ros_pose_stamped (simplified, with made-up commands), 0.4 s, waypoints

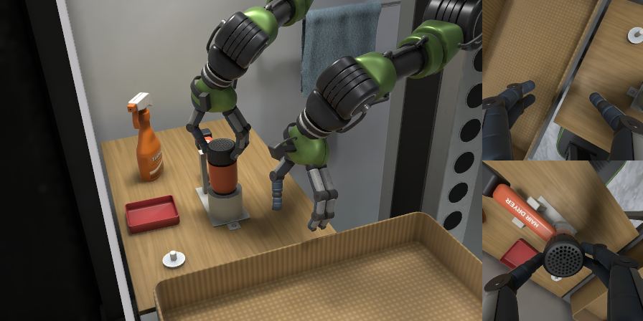R 521 107 161, -4 4 -100, -72 69 6, 50, tips 0 -34 144, 12 34 147, -12 33 146. L 463 329 133, 25 23 -94, 29 -95 -15, 83, tips 0 51 146, 12 -50 146, -12 -50 146. Base. Camera 805 982 677, -30 -81 -51, -93 38 -5
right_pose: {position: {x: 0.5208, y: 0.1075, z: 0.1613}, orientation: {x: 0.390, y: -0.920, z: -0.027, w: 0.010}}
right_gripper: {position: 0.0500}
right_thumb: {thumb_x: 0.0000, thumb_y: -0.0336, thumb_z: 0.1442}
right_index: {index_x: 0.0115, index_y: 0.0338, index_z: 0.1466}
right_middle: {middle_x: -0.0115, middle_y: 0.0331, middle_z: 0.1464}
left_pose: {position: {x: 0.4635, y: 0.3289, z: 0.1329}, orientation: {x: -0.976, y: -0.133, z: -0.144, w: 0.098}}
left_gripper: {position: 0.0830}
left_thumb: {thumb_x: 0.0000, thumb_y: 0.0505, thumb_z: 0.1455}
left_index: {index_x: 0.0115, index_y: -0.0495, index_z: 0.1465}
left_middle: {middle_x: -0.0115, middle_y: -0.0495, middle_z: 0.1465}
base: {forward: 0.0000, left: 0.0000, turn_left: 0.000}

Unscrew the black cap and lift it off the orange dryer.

right_pose: {position: {x: 0.5205, y: 0.1076, z: 0.1653}, orientation: {x: 0.771, y: -0.636, z: -0.016, w: 0.019}}
right_gripper: {position: 0.0354}
right_thumb: {thumb_x: 0.0000, thumb_y: 0.0007, thumb_z: 0.1318}
right_index: {index_x: 0.0115, index_y: 0.0042, index_z: 0.1377}
right_middle: {middle_x: -0.0115, middle_y: 0.0041, middle_z: 0.1375}
left_pose: {position: {x: 0.4636, y: 0.3289, z: 0.1327}, orientation: {x: -0.976, y: -0.133, z: -0.144, w: 0.099}}
left_gripper: {position: 0.0834}
left_thumb: {thumb_x: 0.0000, thumb_y: 0.0510, thumb_z: 0.1460}
left_index: {index_x: 0.0115, index_y: -0.0501, index_z: 0.1467}
left_middle: {middle_x: -0.0115, middle_y: -0.0501, middle_z: 0.1467}
base: {forward: 0.0000, left: -0.0002, turn_left: 0.000}
